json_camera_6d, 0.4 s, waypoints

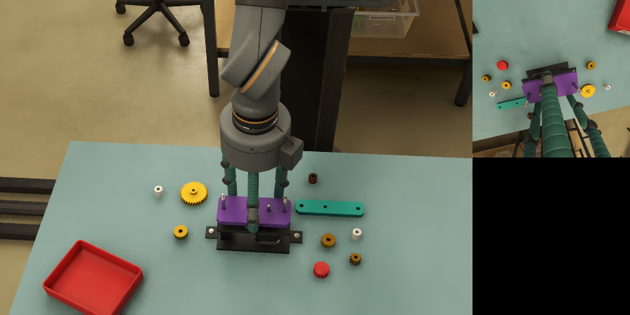R 31 74 958, 2 65 76, -90 34 -27, 73. Base. Camera 857, -2 -65 -76
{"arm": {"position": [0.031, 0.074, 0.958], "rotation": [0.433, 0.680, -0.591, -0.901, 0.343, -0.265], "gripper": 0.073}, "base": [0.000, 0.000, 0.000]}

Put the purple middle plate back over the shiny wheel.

{"arm": {"position": [0.031, 0.074, 0.958], "rotation": [0.428, 0.684, -0.591, -0.904, 0.340, -0.260], "gripper": 0.085}, "base": [0.000, 0.000, 0.000]}
